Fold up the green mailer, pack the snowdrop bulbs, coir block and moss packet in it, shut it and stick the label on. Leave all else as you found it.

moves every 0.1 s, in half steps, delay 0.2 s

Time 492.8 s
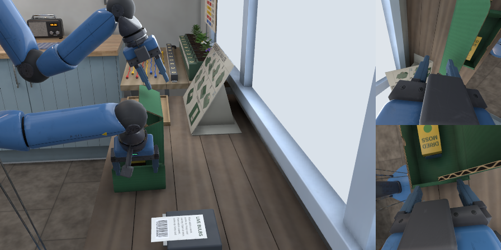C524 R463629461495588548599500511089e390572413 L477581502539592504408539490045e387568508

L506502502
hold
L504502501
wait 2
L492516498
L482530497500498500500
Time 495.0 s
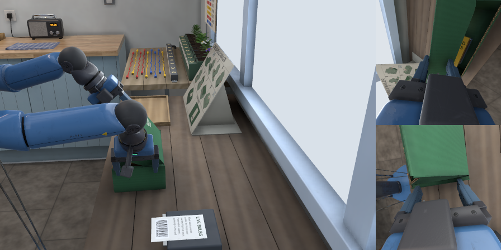C524 R463629461495588548599500511089e390571413 L455607499565575508425566491046e341576516

L486540498501500482500
L490536499499502487500
L494532498500502492500
L496528499501500498500
L498522499
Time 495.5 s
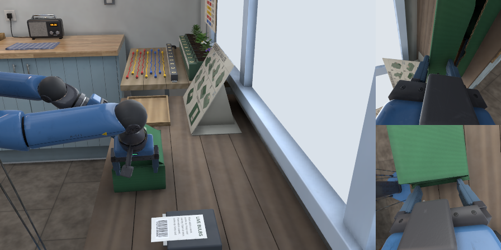C524 R463629461495588548599500511089e390572413 L449617498580559509441581493046e328573522

L502512501499500502500
L504506501
hold
hold
L499508502497498524500
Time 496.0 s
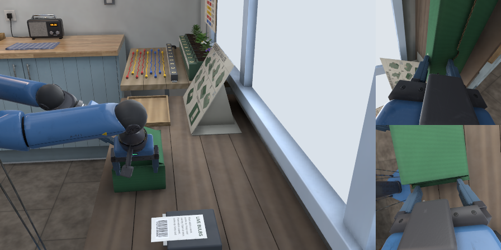C524 R463629461495588548599500511089e390572413 L448621498581558509442581493046e328573522

L493512502496498549500
L492516498494500559500
L488520497493502562500
L490522497492502564500
L492522498493500562500
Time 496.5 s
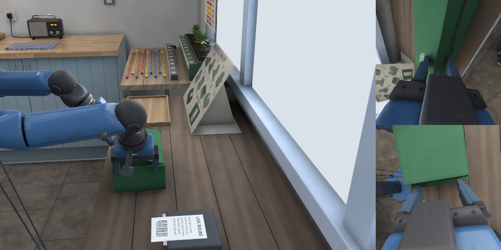C524 R463629461495588548599500511089e390572413 L446624498557582507418557490045e334575518

L496520499496500551500
L498518499497500539500
L500516500498500522500
L502514501
hold
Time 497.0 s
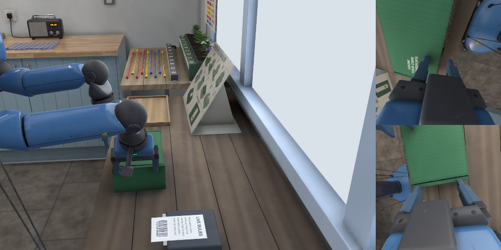C524 R463629461495588548599500511089e390572413 L444628498515599502402515489045e356576512

hold
R500482479498510499460 L511468505499500502483
R503452459502522499460 L526436510499500504500
R512454445510540495460 L553444517500500508500
R510480434515556492500 L572470525499500512500
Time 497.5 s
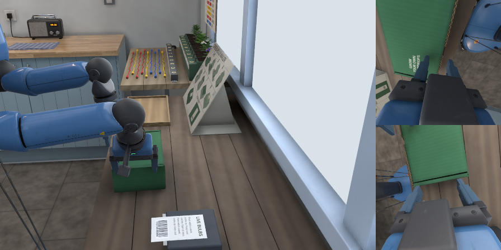C524 R464626458497588548600500506089e388572412 L445625498513599501401513489045e358576512

R512494429517562490500 L582480527499500512500
R515494427519564493460 L578482526499500510500
R514496429522564496470 L549490518500500506500
R512498429525562499500 L517496507
R510500428530558502500
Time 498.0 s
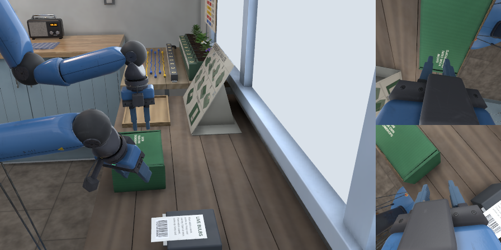C524 R467621440530579553589497454049e371576407 L464617505503600500401503489028e382570511

R507502431537554509500
R508506436544546513500 L498500499
R509508440550540514500
R509510446553532517500
R505512454557526520500
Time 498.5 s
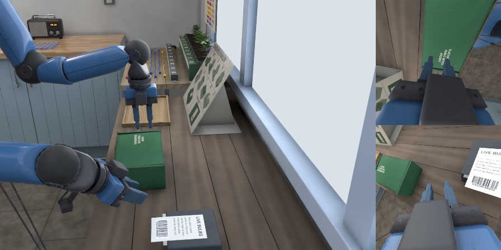C524 R470622421552563557555527421030e362576406 L465617505503600500401503489028e384569511

R504512457559522519500
R504512457561520519500
R504510455561520519500
R504510455561520519500
R505510454559520519500
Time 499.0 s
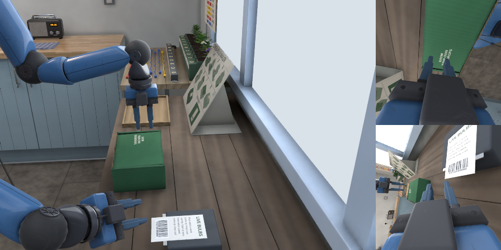C524 R472625409558537573527576440030e370576402 L465617505503600500401503489028e384570511

R505510454559518519500
R506510458555518518500
R505510460549516516500
R502508470536512512500
R502504486517506505500
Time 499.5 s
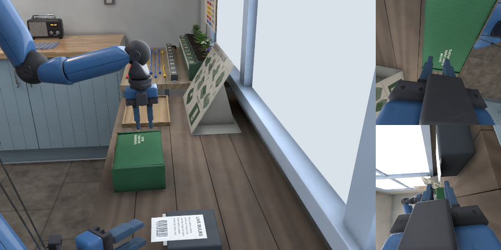C524 R473627396568506573504599488030e383572391 L465617505503600500401503489028e384570511

hold
hold
hold
hold
hold
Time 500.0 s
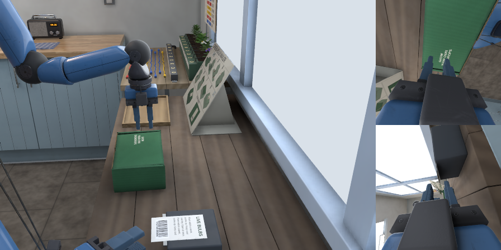C524 R474628393570500571500600500030e390569385 L465617505503600500401503489028e384570511

R498500499 L496498499
R498500501
hold
hold
R511498512500498500500
R524500524
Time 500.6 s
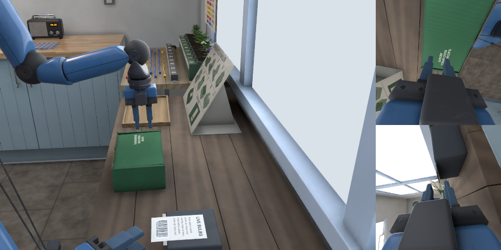C524 R474628393570500571500600500030e389569385 L464617505503600500401503489028e384570511

R528500527500498500500
R524500524
R519500520
R515498515
hold
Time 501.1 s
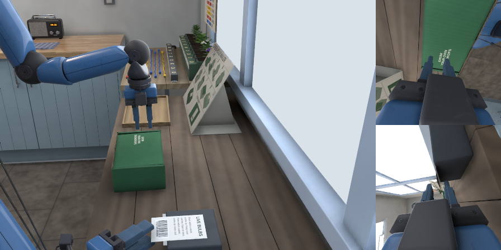C524 R479628399569500572500600500030e394568385 L464617505503600500401503489028e384570511

hold
hold
R500500500500500500470
hold
hold
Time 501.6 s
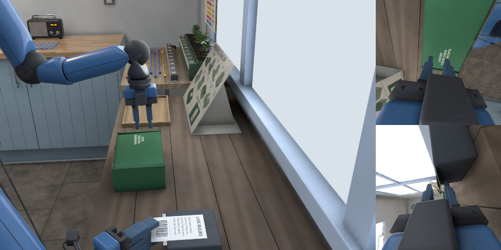C524 R481628401569500572500600500030e396567385 L464617505503600500401503489028e384570511

hold
hold
hold
hold
hold
